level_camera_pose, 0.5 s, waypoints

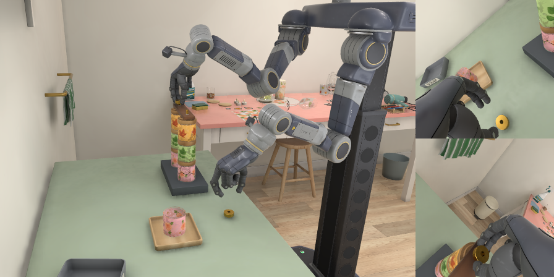R -89 270 1208, 0 100 0, -51 0 86, 24, tips 15 26 124, 24 64 125, 6 66 125, -10 40 66, -21 39 59. L 75 459 911, 1 100 4, 96 -2 27, 40, tips 15 -19 124, 24 -74 126, 6 -74 125, -10 -41 66, -21 -39 59. Base. Camera 1344, 1 32 95, 100 -3 0
R478567552500600500449500586024t500500500i500500500m500500500r500500500l500500500 L519615478501600504596498527040t500500500i500500500m500500500r500500500l500500500 B500500500

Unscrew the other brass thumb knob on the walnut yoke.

R478568552501600500404500528007t501514497i499494499m500494498r500500495l501501496 Lt499500500r500500499l499500500
